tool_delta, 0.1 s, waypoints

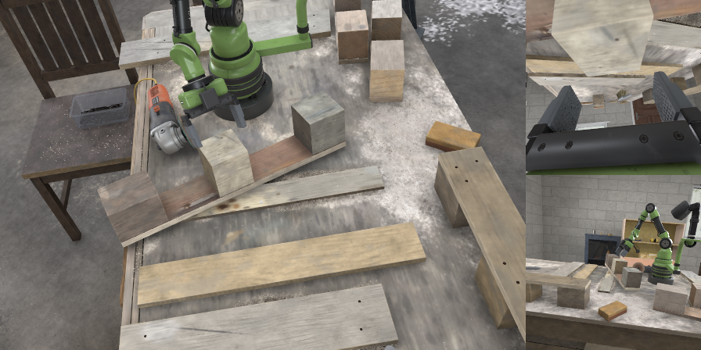R -190 749 815, 26 83 -50, 87 2 49, 94. Camera 921, -9 74 67, 99 13 0

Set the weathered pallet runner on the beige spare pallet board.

R505499506503499504500
